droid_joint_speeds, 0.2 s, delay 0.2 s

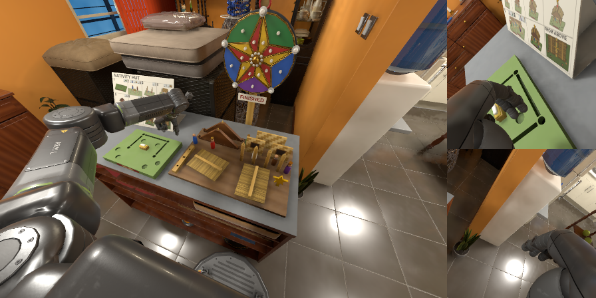R joints 7 117 24 107 -75 77 -143, 382 -396 460, 0 0 -100, 98 -17 0, 96, tips 15 -12 123, 21 106 124, 4 106 125, -13 107 122, -28 104 102. L joints 83 53 -93 76 53 -94 109, 527 480 121, -2 1 -100, -9 -100 -1, 59, tips 15 -9 125, 24 -83 126, 6 -83 126, -10 -40 66, -22 -39 59. Torso joints 335. Base. Head 20 46. Camera 74 28 607, 64 24 -73, 34 -94 -1

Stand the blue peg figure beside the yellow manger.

[0.00, 0.00, 0.00, 0.00, 0.00, 0.00, 0.00, 0.00, 0.000, 0.000, 0.000, 0.000, 0.000, 0.000, 0.000, 0.000, 0.000, 0.000, 0.000, 0.000, 0.000, 0.000, 0.000, -0.02, -0.48, 0.09, -0.32, -0.03, -0.08, 0.07, 0.38, 0.000, 0.000, 0.000, 0.000, 0.000, 0.000, 0.000, 0.000, 0.000, 0.000, 0.000, 0.000, 0.000, 0.000, 0.000, 0.000, 0.000, 0.000, 0.00, 0.00, 0.00]
